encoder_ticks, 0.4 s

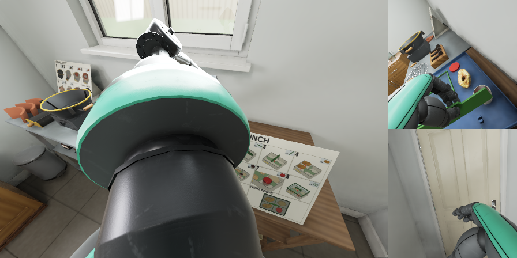R joints -11 124 37 137 53 -59 143, 472 -161 1376, 67 44 -60, 69 -65 30, 96, tips 15 -12 123, 21 106 124, 4 106 125, -13 107 122, -28 104 102. L joints 21 105 -64 82 -103 77 -41, 140 746 996, -4 11 -99, 85 -52 -9, 0, tips 15 -40 125, 24 -55 125, 6 -55 125, -9 -41 57, -22 -41 52. Torso joints 397. Base. Head 79 44. Camera 21 81 1460, 13 71 -70, 98 -19 -1
1919,3461,2471,3607,2646,1373,3677,96,15,-12,123,21,106,124,4,106,125,-13,107,122,-28,104,102,2284,3244,1319,2981,875,2919,1587,0,15,-40,125,24,-55,125,6,-55,125,-9,-41,57,-22,-41,52,397,0,0,2048,2945,2548

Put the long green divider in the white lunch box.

1919,3460,2471,3607,2646,1373,3677,96,15,-12,123,21,106,124,4,106,125,-13,107,122,-28,104,102,2285,3249,1322,2989,879,2928,1595,0,16,-50,121,23,-51,124,6,-51,123,-10,-42,57,-21,-41,52,397,0,0,2048,2945,2548
